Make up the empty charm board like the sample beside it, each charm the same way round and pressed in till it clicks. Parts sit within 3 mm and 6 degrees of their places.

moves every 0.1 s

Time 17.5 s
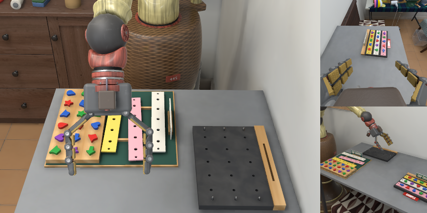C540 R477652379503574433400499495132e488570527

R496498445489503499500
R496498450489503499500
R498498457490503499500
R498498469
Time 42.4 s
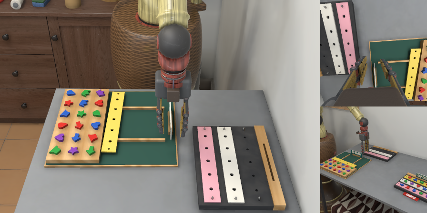C540 R508693462501600500400501501046e504558542

R454498531
R454498531
R455498531
R455499531500501501500
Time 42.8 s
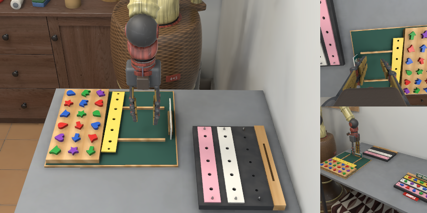C540 R489692474501600500400501502046e495553550

R455499531
R455499531
R458501529
R466511524
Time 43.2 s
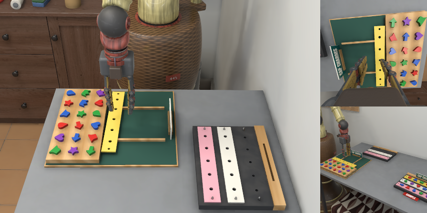C540 R470693486501600499400501502046e487549557

R476519517
R488521509501501501500
R496516504
R500508502
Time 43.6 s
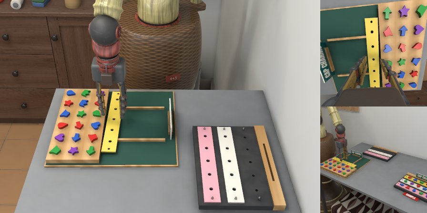C540 R465702489501600500400501503046e483553555

hold
hold
R501498501
R502500501
